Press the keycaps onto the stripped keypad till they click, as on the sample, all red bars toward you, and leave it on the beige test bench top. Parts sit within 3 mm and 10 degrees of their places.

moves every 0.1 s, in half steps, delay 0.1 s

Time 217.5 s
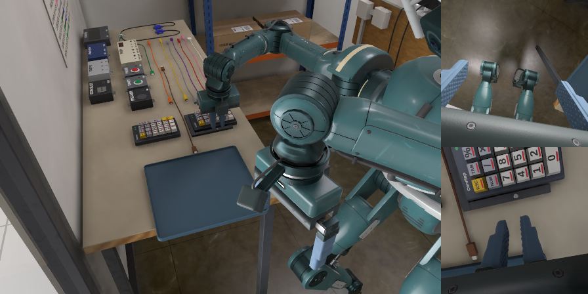C540 R494658458493598521595500530016e539611509 L522610329500600500448500585110e590569300

R554502392483502493500
R554502392483502493500
R552502394485500495500e443494452 Le501500499
R551504398485500495500e445490447
R538516420488500495500
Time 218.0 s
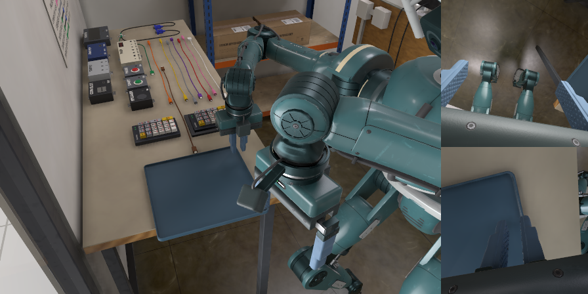C540 R508658429498600507596500529016e525611499 L522610329500600500448500585110e590569300

R526528448492500497500
R511522474
hold
hold
R500500500
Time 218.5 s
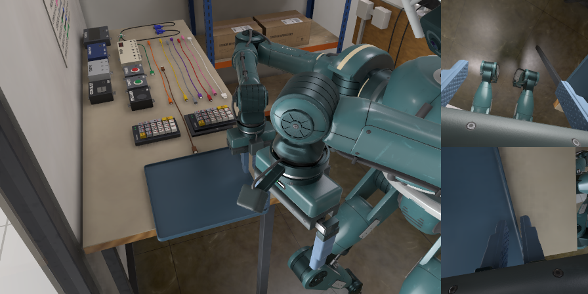C540 R514662417500600501596500529016e518611492 L522610329500600500448500585110e590569300

R500502500
R500512500
R499522501
R499524499
R500522500
hold
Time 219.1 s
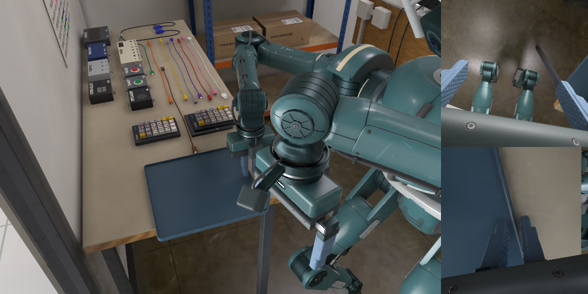C540 R514666417500600500596500529016e518612492 L522610329500600500448500585110e590569300

R500504500
hold
hold
R500500500500500500494
hold
R500500500500500500495
